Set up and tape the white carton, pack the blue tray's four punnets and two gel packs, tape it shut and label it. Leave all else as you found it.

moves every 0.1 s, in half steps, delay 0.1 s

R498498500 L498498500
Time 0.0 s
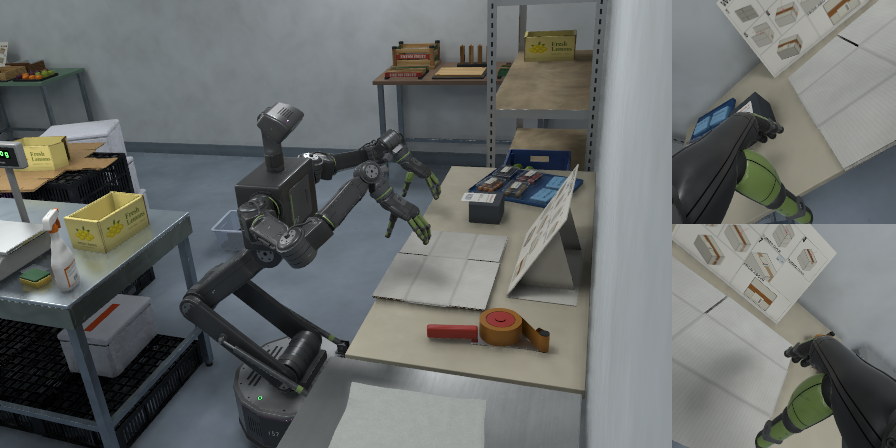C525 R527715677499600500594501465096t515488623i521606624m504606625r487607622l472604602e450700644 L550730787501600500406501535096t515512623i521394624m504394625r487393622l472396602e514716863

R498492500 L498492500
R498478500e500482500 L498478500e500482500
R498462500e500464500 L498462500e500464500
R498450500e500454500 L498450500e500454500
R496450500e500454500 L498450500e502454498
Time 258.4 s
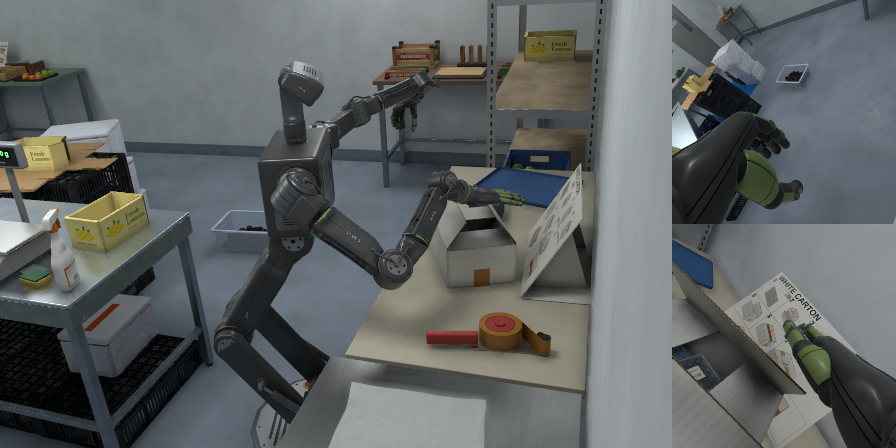C525 R589710683529595510590469531030t555604574i527643596m505653602r483645598l460623585e512708616 L550695880500600500561500420045t515483625i521423625m504423625r487422621l473420609e499661822

hold
hold
L498498498 B500495497
B499483489
B499469480
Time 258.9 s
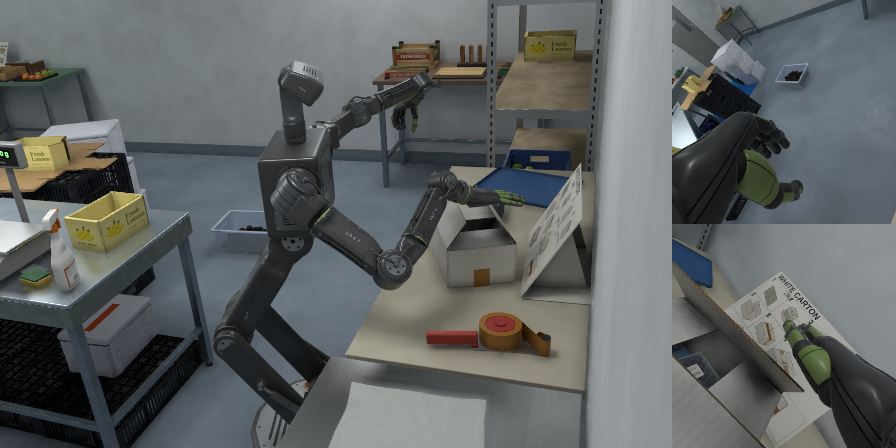C525 R589710681529595509590469530030t555604574i527643596m505653602r483645598l460623585e511708615 L551696878500600500560500420045t515483625i521423625m504423625r487422621l473420609e499661821

B498460474
B498460475
B499471482
B500488492
B500498498
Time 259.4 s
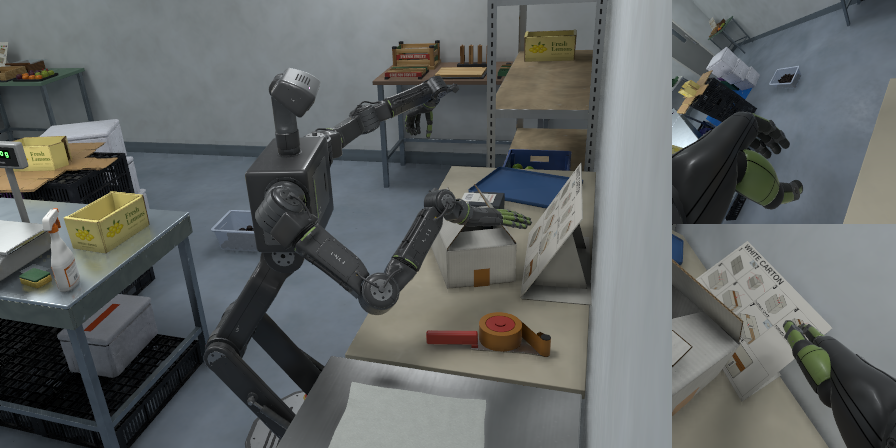C525 R584710648530595509592468523030t555604574i527643596m505653602r482645598l460623585e501708592 L561693848500600501553501415045t515483625i521423625m504423625r487423621l473420609e505661799

hold
B500500499
B499497498
B499495497
B500494497
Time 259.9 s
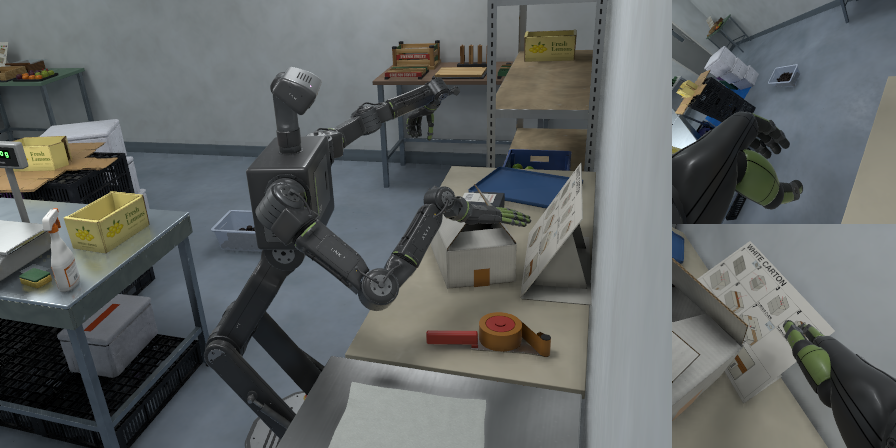C525 R584710651530595507592469523030t555604574i527643596m505653602r482645598l460623585e501708592 L562696851500600500553500415045t515483625i521423625m504423625r487423621l473420609e506661798

B500493496
B500493496
B500493495
B500492495
B500491494
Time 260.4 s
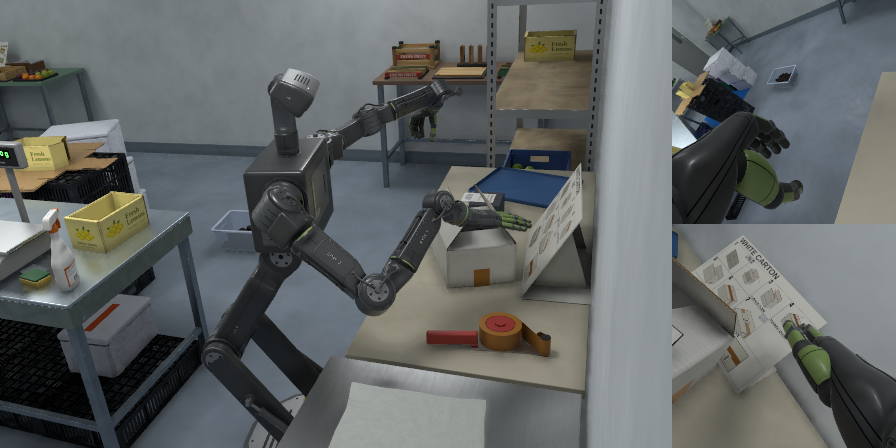C525 R583710645530595507593469521030t555604574i527643596m505653602r482645598l460623585e499708587 L564696845500600500552500414045t515483625i521423625m504423625r487423621l473420609e507661793

B500491494
B499491494
B499490494
B500490494
B500489493
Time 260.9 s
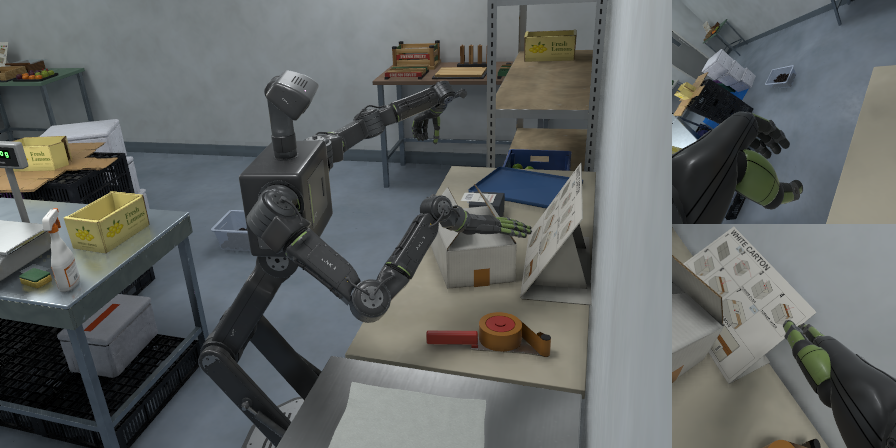C525 R580710636530595506593469519030t555604574i527643596m505653602r482645598l460623585e495708581 L567695837500600500550500413045t515483625i521423625m504423625r487423621l473420609e508661787

B500489493
B500489493
B500489493
B499489493
B499490493
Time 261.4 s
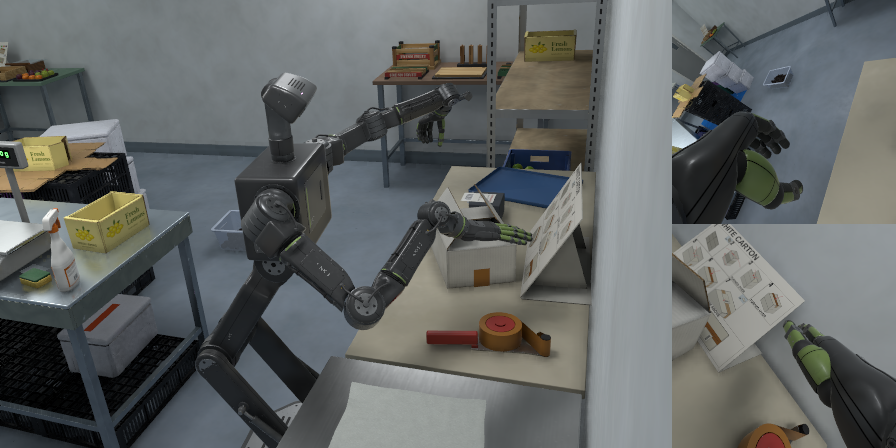C525 R578710626531595505594469517030t555604574i527643596m505653602r482645598l460623585e492708574 L570695827500600500547500412045t515483625i521423625m504423625r487423621l473420609e510661780

B500490494
B500490494
B500491494
B500491494
B500492495
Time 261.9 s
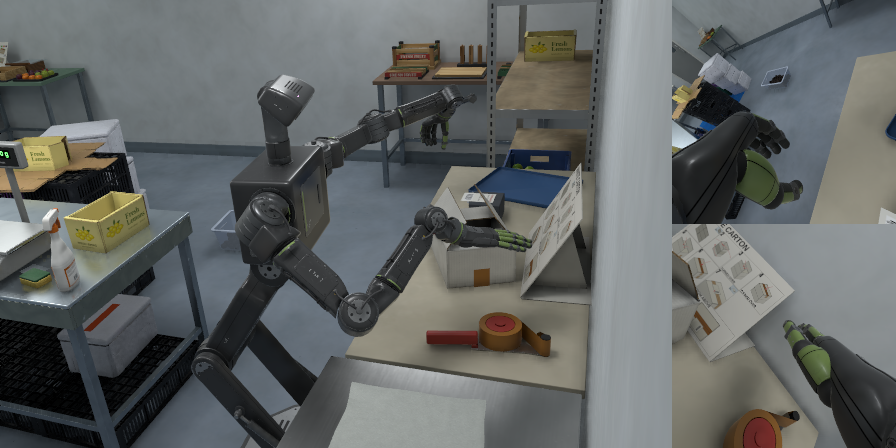C525 R576710618531595505594469514030t555604574i527643596m505653602r482645598l460623585e488708568 L572695819500600500545500411045t515483625i521423625m504423625r487423621l473420609e511661773

B499492495
B499493495
B500494496
B500495497
B500495497
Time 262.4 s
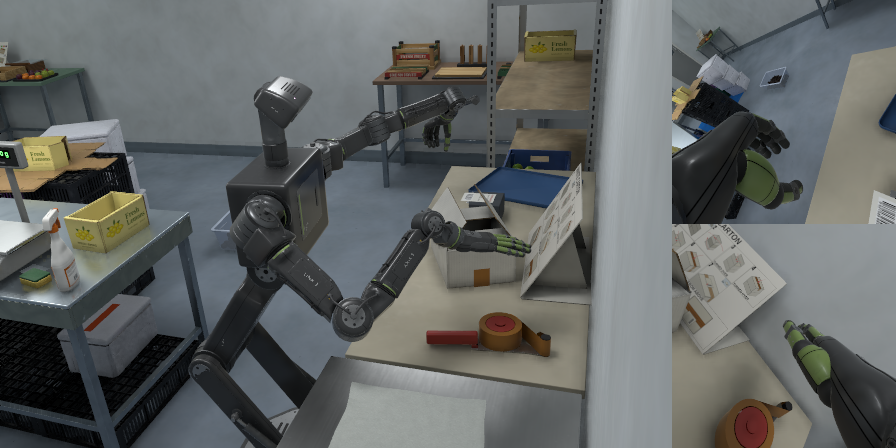C525 R573710612531595504594469513030t555604574i527643596m505653602r482645598l460623585e485708563 L573695813500600500544500410045t515483625i521423625m504423625r487423621l473420609e512661768

B500496497
B500497498
hold
B500499499
hold
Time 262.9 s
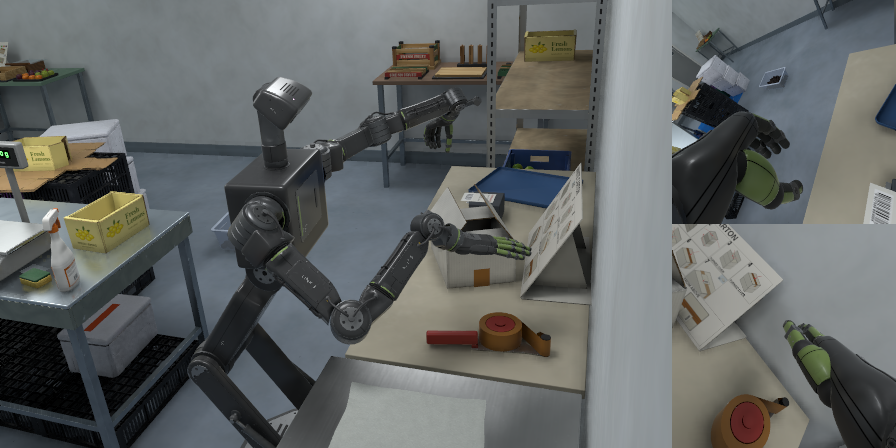C525 R573710610531595504594469512030t555604574i527643596m505653602r482645598l460623585e483708561 L574695811500600500543500410045t515483625i521423625m504423625r487423621l473420609e512661765

hold
hold
hold
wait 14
B497497499
B490490495
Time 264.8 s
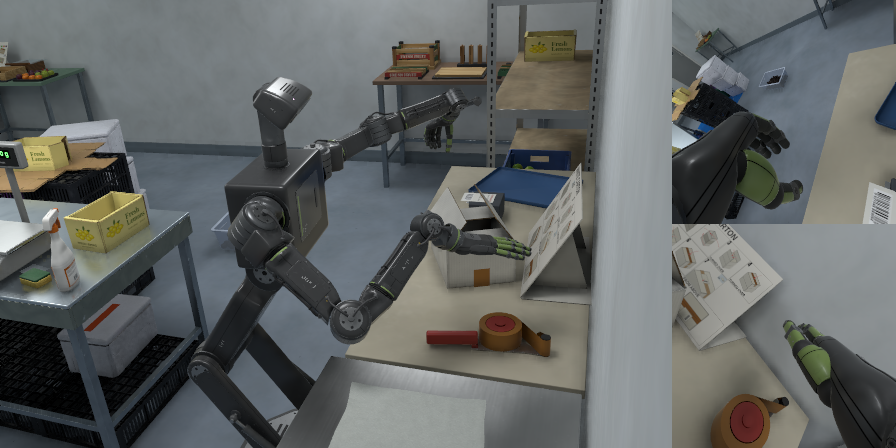C525 R573710609531595504594469512030t555604574i527643596m505653602r482645598l460623585e483708561 L574695811500600500543500410045t515483625i521423625m504423625r487423621l473420609e512661765

B479481490
B469471485
B462464481
B458461480
B457462480
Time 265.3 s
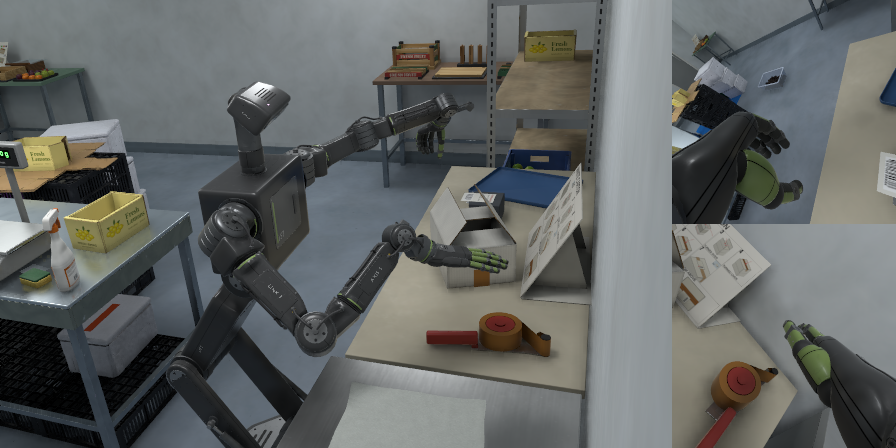C525 R551710594531595502595469507030t555604574i527643596m505653602r482645598l460623585e463708551 L563695795500600500538500408045t515483625i521423625m504423625r487423621l473420609e500661756

B461465481
B469471484
B478479489
B489489494
B498494497
